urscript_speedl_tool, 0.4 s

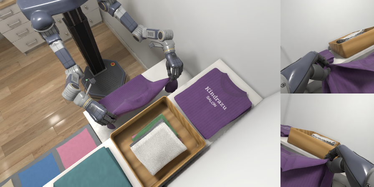R -140 853 213, 59 79 -17, 54 -54 -65, 0, tips 13 56 117, 23 58 126, 3 60 127, -13 51 122, -28 52 109. L 168 854 435, -2 80 -60, -44 53 72, 0, tips 17 -47 121, 21 -59 126, 4 -55 124, -12 -52 122, -28 -54 110. Base. Camera 1286, 0 93 37, 100 0 0

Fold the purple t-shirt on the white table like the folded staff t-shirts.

speedl(in_tool([-0.018, -0.025, 0.037, 0.03, -0.01, 0.01]), a=5) # right
rq_move(255) # right
set_thumb([0.000, 0.000, 0.000]) # right
set_index([0.000, 0.000, 0.000]) # right
set_middle([0.000, 0.000, 0.000]) # right
set_ring([0.000, 0.000, 0.000]) # right
set_little([0.000, 0.000, 0.000]) # right
speedl(in_tool([-0.009, 0.026, 0.041, -0.03, -0.01, -0.01]), a=5) # left
rq_move(255) # left
set_thumb([0.000, 0.000, 0.000]) # left
set_index([0.000, 0.000, 0.000]) # left
set_middle([0.000, 0.000, 0.000]) # left
set_ring([0.000, 0.000, 0.000]) # left
set_little([0.000, 0.000, 0.000]) # left
set_base([0.000, 0.000, 0.000])
